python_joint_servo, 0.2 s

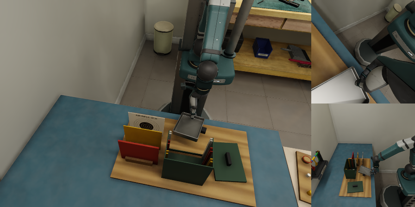R joints 2 6 126 49 171, 454 -21 53, 59 7 -80, -80 -10 -60, 0, tips 20 37 124, 19 49 121, 5 46 117. Torso joints 528. Base. Camera 1013 -119 757, -64 -9 -76, -17 99 3
arm.servo_j([0.027, 0.098, 2.199, 0.851, 2.991])
arm.gripper.move(0.000)
arm.move_thumb(0.020, 0.037, 0.124)
arm.move_index(0.019, 0.049, 0.121)
arm.move_middle(0.005, 0.046, 0.117)
torso.move(0.528)
base.move(0.000, 0.000, 0.000)

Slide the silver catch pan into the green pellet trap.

arm.servo_j([0.027, 0.091, 2.205, 0.842, 2.992])
arm.move_thumb(0.018, 0.061, 0.113)
arm.move_index(0.020, 0.038, 0.115)
arm.move_middle(0.005, 0.038, 0.111)
